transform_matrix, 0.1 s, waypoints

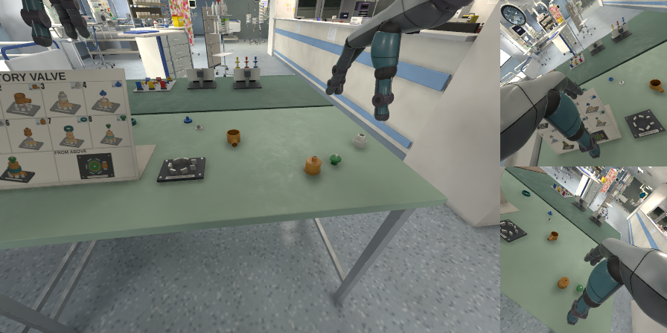R 592 -333 246, 1 0 -100, 100 0 1, 119, tips 21 -14 152, 30 130 154, 6 130 154. L 769 190 356, 0 1 -100, -100 0 0, 119, tips 21 14 152, 30 -130 154, 6 -130 154. Base. Camera 264 -23 381, 76 -21 -62, -27 -96 0
right matrix: -0.002 1.000 0.008 0.592 1.000 0.002 0.003 -0.333 0.003 0.008 -1.000 0.246; gripper: 0.119; thumb: 0.021 -0.014 0.152; index: 0.030 0.130 0.154; middle: 0.006 0.130 0.154
left matrix: 0.000 -1.000 0.003 0.769 -1.000 0.000 0.010 0.190 -0.010 -0.003 -1.000 0.356; gripper: 0.119; thumb: 0.021 0.014 0.152; index: 0.030 -0.130 0.154; middle: 0.006 -0.130 0.154
base: 0.000 0.000 0.000

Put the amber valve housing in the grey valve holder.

right matrix: -0.001 1.000 0.021 0.592 1.000 0.001 0.006 -0.333 0.006 0.021 -1.000 0.246; middle: 0.006 0.130 0.155
left matrix: 0.000 -1.000 0.000 0.769 -1.000 0.000 0.000 0.190 0.000 0.000 -1.000 0.355
base: 0.046 0.076 -0.037
